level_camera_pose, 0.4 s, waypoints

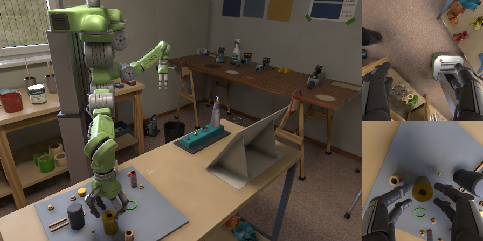R -223 665 650, 0 100 0, -96 0 29, 48, tips 19 -32 147, 18 32 146, -18 32 147, -18 -32 147. L -108 583 1747, 0 100 0, 4 0 -100, 126, tips 18 74 147, 18 -74 147, -18 -74 147, -18 74 147. Base. Camera 751, 1 44 90, 100 -2 0
R444666413500600500404500529048t500500500i500500500m500500500r500500500 L473646687500600500504500400126t500500500i500500500m500500500r500500500 B500500500

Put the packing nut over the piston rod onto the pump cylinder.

R444675412500600500404500529048
